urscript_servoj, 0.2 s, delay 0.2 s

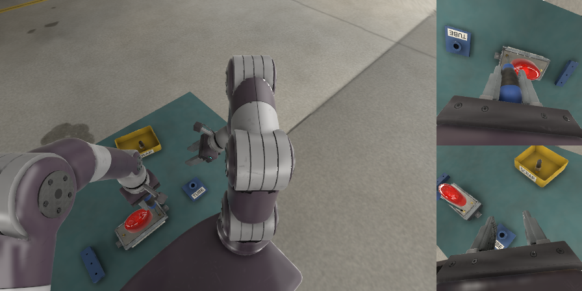R joints 41 12 57 100 84 47 14, 386 -257 178, 51 52 -69, 72 -70 0, 50. L joints -41 19 33 97 0 33 46, 329 -49 191, -3 3 -100, -9 100 3, 30. Torso joints 869. Base. Camera -4 -50 854, 43 -38 -82, -66 -75 0
servoj([0.7124, 0.2136, 0.9909, 1.7508, 1.4604, 0.8192, 0.2469]) # right
rq_move(118) # right
servoj([-0.7216, 0.3398, 0.5738, 1.7008, 0.0045, 0.5679, 0.8083]) # left
rq_move(174) # left
set_torso([0.869])
set_base([0.000, 0.000, 0.0000])

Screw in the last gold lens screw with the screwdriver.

servoj([0.7120, 0.2128, 0.9912, 1.7515, 1.4607, 0.8190, 0.2466]) # right
servoj([-0.7074, 0.3358, 0.5729, 1.7133, 0.0651, 0.5388, 1.6769]) # left
rq_move(198) # left
